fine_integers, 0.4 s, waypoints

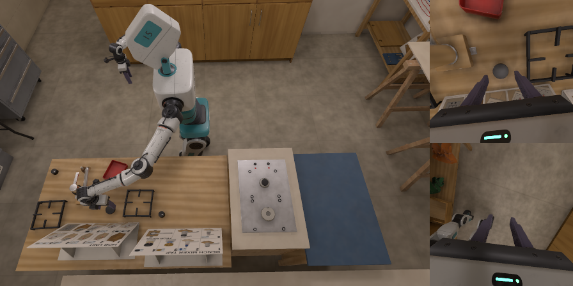R 400 -250 978, -1 0 -100, 12 -99 0, 50. L 473 611 873, -1 0 -100, -100 3 1, 75. Base. Camera -147 975 2258, -1 -47 -88, -100 5 -2
40020,-24997,97840,31347,1890,-92,5050,47303,61075,87291,21809,-22530,-47,7511,0,0,0

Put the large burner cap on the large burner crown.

39994,-25010,97842,31346,1887,-93,5050,47501,61095,81929,21810,-22601,-1,7511,-5,-1,0
